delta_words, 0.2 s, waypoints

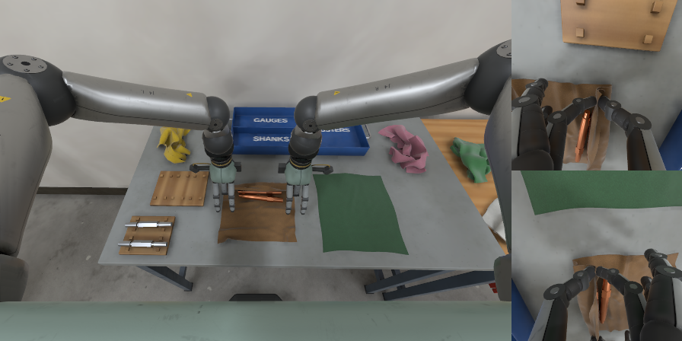R 123 618 364, 1 100 -1, 0 -1 -100, 0, tips 0 -10 145, 23 77 145, 0 5 145, -23 77 145. L -97 631 379, -1 100 0, 0 0 100, 0, tips 0 10 144, 23 -78 145, 0 -7 144, -23 -78 145. Base. Head 0 54. Camera 669, 0 82 58, 100 0 0

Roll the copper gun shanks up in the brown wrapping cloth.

R down 3 near 8 tipaway 0t500514493i500501500m500480490r500500500 L down 1 near 6 tipright 1t500488494i500500500m500516492r500500500 B499500500 E499500
